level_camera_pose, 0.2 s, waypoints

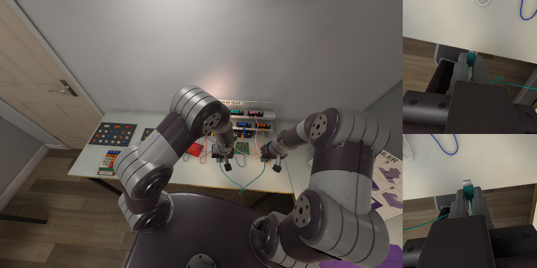R 319 679 335, -2 99 13, 100 3 -5, 13. L 94 682 334, 1 100 7, 100 0 -5, 11. Base. Camera 909, 0 81 59, 100 0 0
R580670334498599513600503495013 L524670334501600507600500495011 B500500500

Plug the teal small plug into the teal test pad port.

R580670335498599514600503491000 L524670334501600507600500492000
